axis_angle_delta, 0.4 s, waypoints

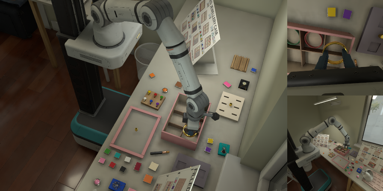R 598 -274 93, -1 1 -100, 26 -97 -1, 36. Base. Camera 677 -993 1279, -24 55 -80, 92 39 0

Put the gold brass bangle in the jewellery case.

position: 0.0 0.0 -0.3; rotation: -0.73 -0.68 0.05 0.3; gripper: 3.9
base: 0.0 0.0 0.0
